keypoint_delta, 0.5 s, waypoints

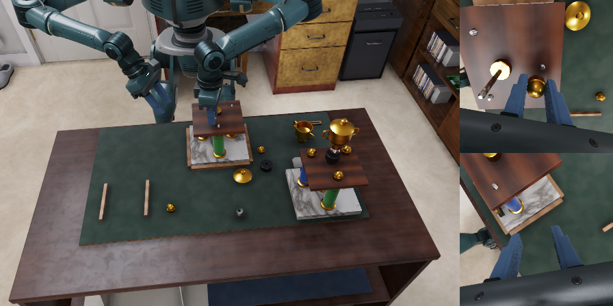R -204 730 827, 47 87 -15, -27 -2 -96, 41. L -54 734 778, 0 100 1, -16 1 -99, 24. Base. Camera 925, 0 76 66, 100 1 0

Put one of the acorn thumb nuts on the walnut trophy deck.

R500500500499500500500500500 L517512493503501509500501490 B500500500
